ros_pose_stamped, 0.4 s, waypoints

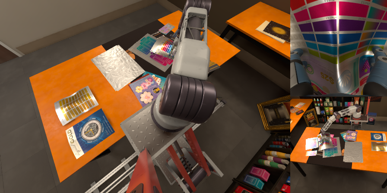R 679 -577 4, 1 -1 -100, 38 -92 1, 126, tips 18 -93 135, 18 89 138, -18 89 138, -18 -93 135. Base. Camera 189 156 725, 32 -23 -92, -59 -81 0
pose: {position: {x: 0.6791, y: -0.5766, z: 0.0036}, orientation: {x: 0.981, y: 0.195, z: 0.003, w: 0.006}}
gripper: {position: 0.1261}
thumb: {thumb_x: 0.0185, thumb_y: -0.0927, thumb_z: 0.1346}
index: {index_x: 0.0184, index_y: 0.0895, index_z: 0.1377}
middle: {middle_x: -0.0184, middle_y: 0.0890, middle_z: 0.1380}
ring: {ring_x: -0.0184, ring_y: -0.0931, ring_z: 0.1351}
base: {forward: 0.0000, left: 0.0000, turn_left: 0.000}

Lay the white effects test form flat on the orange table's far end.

pose: {position: {x: 0.6775, y: -0.5743, z: -0.0041}, orientation: {x: 0.981, y: 0.195, z: 0.002, w: 0.002}}
gripper: {position: 0.0985}
thumb: {thumb_x: 0.0185, thumb_y: -0.0663, thumb_z: 0.1453}
index: {index_x: 0.0184, index_y: 0.0466, index_z: 0.1505}
middle: {middle_x: -0.0184, middle_y: 0.0463, middle_z: 0.1508}
ring: {ring_x: -0.0184, ring_y: -0.0623, ring_z: 0.1474}
base: {forward: 0.0000, left: 0.0001, turn_left: 0.000}
